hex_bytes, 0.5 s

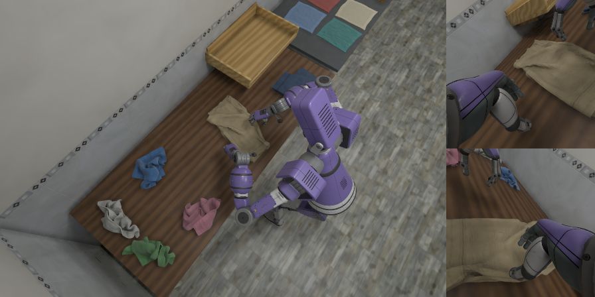R 247 1464 827, 0 100 0, -100 0 4, 51, tips 15 14 124, 21 80 125, 4 81 125, -13 81 122. L 85 1456 609, 0 100 0, 44 0 -90, 52, tips 15 -13 124, 21 -80 125, 4 -81 125, -12 -81 122. Base. Camera 1583, 2 91 41, 100 -2 0

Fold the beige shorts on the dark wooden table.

A236EF90C804803AB77467FE7F2800800800800800800800800800800BF280798B7EA8036F6747800800800800800800800800800800800800800800800
